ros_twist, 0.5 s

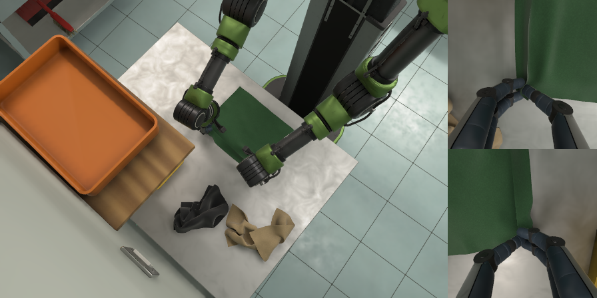R 418 -145 842, 5 0 -100, 100 -4 5, 0, tips 0 -4 143, 12 0 145, -12 4 147. L 427 102 842, 5 0 -100, -100 4 -5, 0, tips 0 8 145, 12 -5 146, -12 -3 146. Base. Camera 729 210 2141, -21 -19 -96, -66 75 0

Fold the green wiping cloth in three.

right_twist: {linear: {x: -0.005, y: -0.001, z: 0.009}, angular: {x: 0.00, y: -0.06, z: 0.00}}
right_gripper: {position: 0.000}
right_thumb: {thumb_x: 0.000, thumb_y: 0.000, thumb_z: 0.000}
right_index: {index_x: 0.000, index_y: 0.000, index_z: 0.000}
right_middle: {middle_x: 0.000, middle_y: 0.000, middle_z: 0.000}
left_twist: {linear: {x: -0.007, y: 0.001, z: 0.009}, angular: {x: 0.00, y: -0.04, z: 0.02}}
left_gripper: {position: 0.000}
left_thumb: {thumb_x: 0.000, thumb_y: 0.000, thumb_z: 0.000}
left_index: {index_x: 0.000, index_y: 0.000, index_z: 0.000}
left_middle: {middle_x: 0.000, middle_y: 0.000, middle_z: 0.000}
cmd_vel: {linear: {x: 0.000, y: 0.000}, angular: {z: 0.000}}
